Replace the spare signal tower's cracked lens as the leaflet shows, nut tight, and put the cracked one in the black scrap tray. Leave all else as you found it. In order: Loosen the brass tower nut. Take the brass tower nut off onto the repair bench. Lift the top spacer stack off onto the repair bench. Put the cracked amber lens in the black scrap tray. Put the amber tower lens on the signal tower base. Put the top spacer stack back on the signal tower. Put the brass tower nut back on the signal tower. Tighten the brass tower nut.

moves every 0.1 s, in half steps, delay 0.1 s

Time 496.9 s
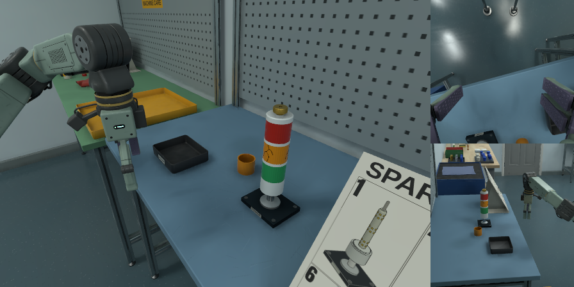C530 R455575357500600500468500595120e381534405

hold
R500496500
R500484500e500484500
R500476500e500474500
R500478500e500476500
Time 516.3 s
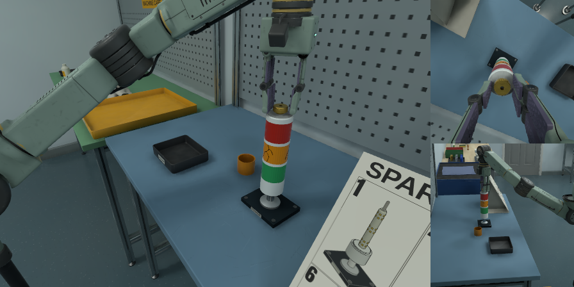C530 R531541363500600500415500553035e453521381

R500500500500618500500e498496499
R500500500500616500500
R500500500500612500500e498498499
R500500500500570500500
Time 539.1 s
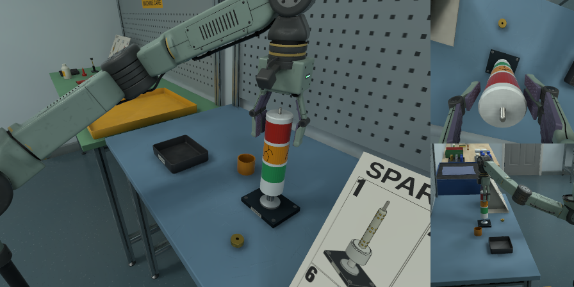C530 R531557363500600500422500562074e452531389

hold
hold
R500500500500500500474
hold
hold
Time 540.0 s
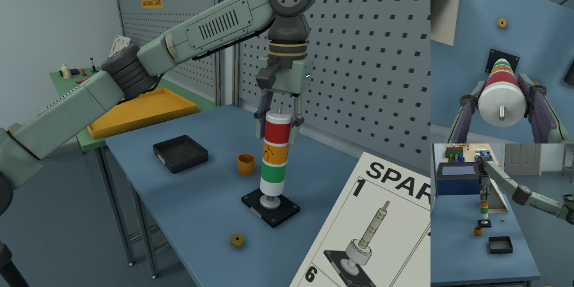C530 R531557364500600500422500562052e452531389

R500500500500500500494
hold
hold
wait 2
R501482498498500499500
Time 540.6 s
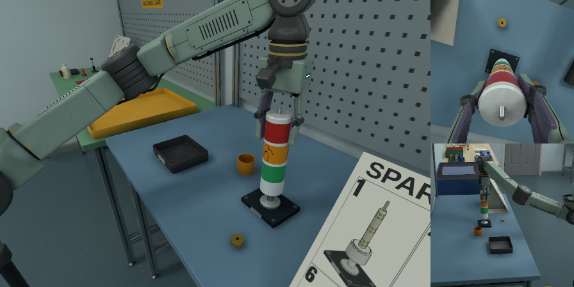C530 R531557364500600500422500562051e452531389

R501462498
R498446499
R498440499501500498500
R500438500
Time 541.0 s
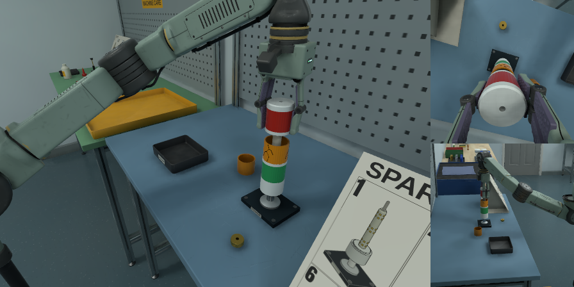C530 R531550363500600499422501562051e453528387

R500440500e496456463
R500450500500500497500e495456469
R500460500e493464475
R500478500e496480485
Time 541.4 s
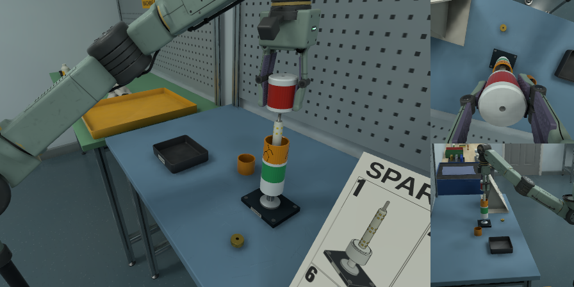C530 R531538363502600499422502562051e452520380

hold
R500500500
hold
R496500499
R475500497
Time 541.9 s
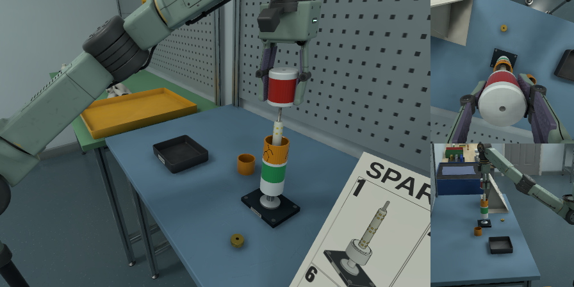C530 R531536363502600499422502562051e452518378

R450502494
R420508493
R405524490499500502500
R414556491
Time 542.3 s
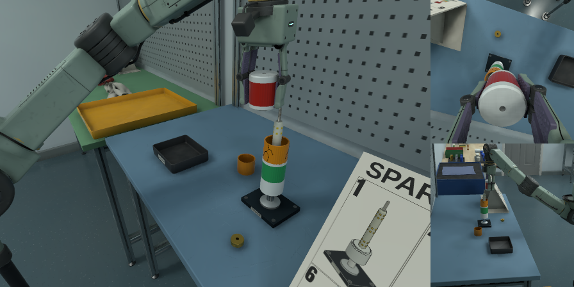C530 R520538362503600500422502562051e444516387

R437586493
R459608496499500504500
R469616495
R473616496e479544541
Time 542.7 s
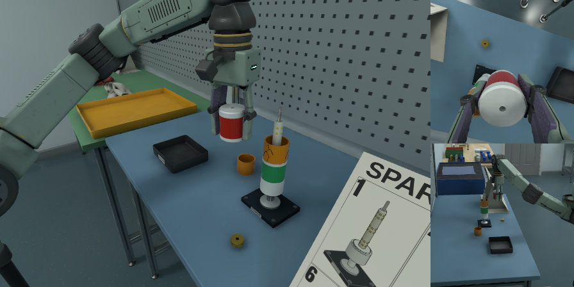C530 R507556361501600501422501562051e432522400

R475614497498500503500e479544537
R478614500
R483616500
R488616499
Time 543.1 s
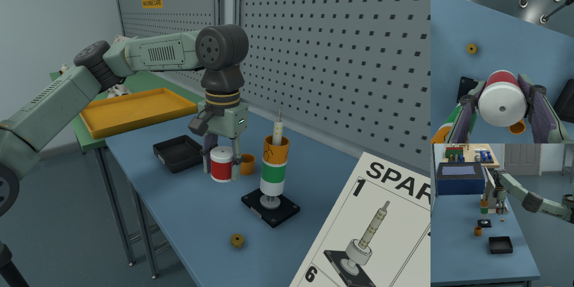C530 R503580360500600500422500562051e428531408

R494606498
R498584499
R500558500
R500528500
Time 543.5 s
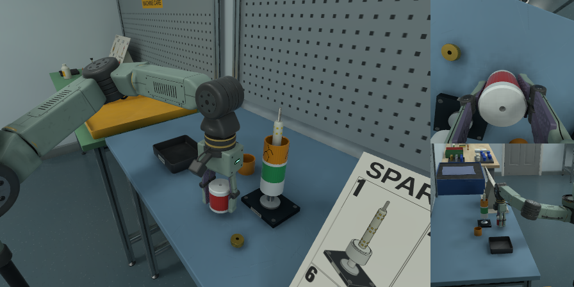C530 R502600360500600500422500562051e428541412

hold
hold
R500502500500500500518
hold
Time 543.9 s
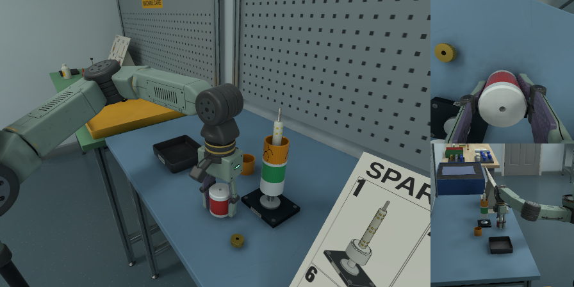C530 R502602360500600500422500562052e428542413

hold
hold
hold
hold
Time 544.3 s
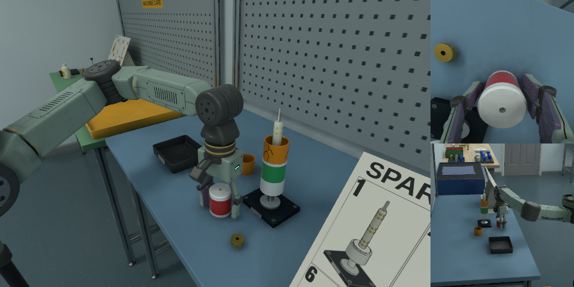C530 R502602360500600500422500562070e428543413

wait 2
R500474500
R500446500
R502414501
R504404501501502498503
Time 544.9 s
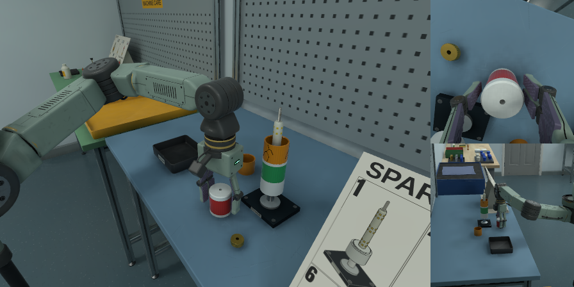C530 R502597360500600500422500562070e428540412

R507420500505512493500
R510450500509524487500
R512468504511532481500
R513472502512534479500
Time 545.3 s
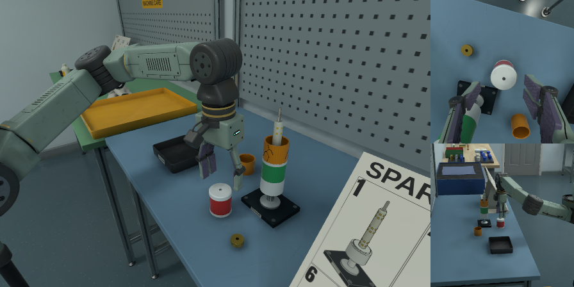C530 R503581360505600503427502568073e427534410

R513472502512534479500
R514474500511534481503
R515474503511532481500
R516472501510534478504
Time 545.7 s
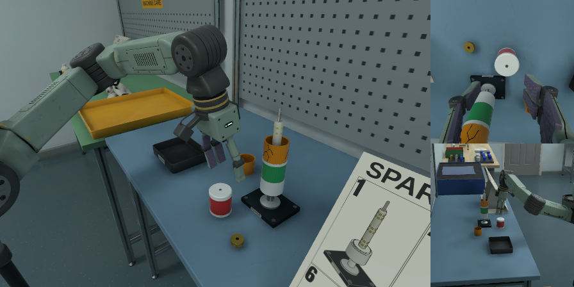C530 R506575361520598508446505584074e424533411

R516474501510532478500
R516476501512532479500
R518478503511532481500
R520480502511532481500
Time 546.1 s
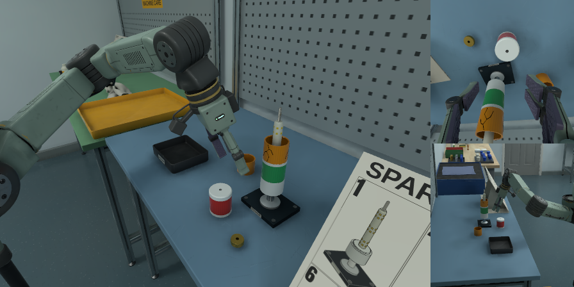C530 R509569361539592509471503596078e419534414

R529482503509526484500
R544482504506520487497
R563490507
R576498509501504498497
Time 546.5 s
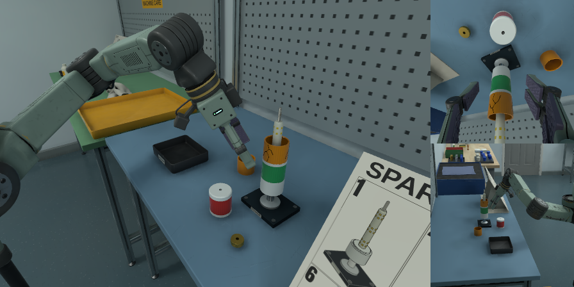C530 R515566362548587506487500599077e419536414

R570504508
R554504506
R529502503
hold
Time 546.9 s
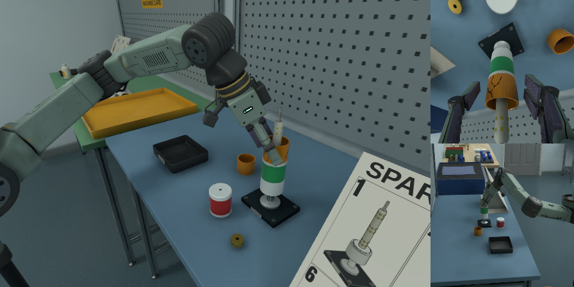C530 R530566363549587506489500599074e429537410

hold
hold
hold
R500500500500500500474
